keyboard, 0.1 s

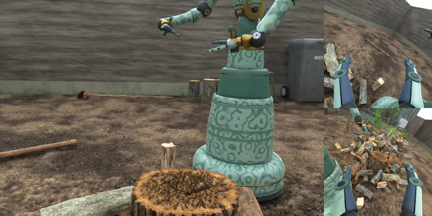R 40 -75 1577, 21 27 -94, -88 -37 -30, 83, tips 0 -50 96, 0 49 97. L 196 -5 1197, -91 19 38, 30 -33 89, 83, tips 0 50 96, 0 -49 97. Camera 727, 0 20 98, 100 -2 0

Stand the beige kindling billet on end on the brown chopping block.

R> w1
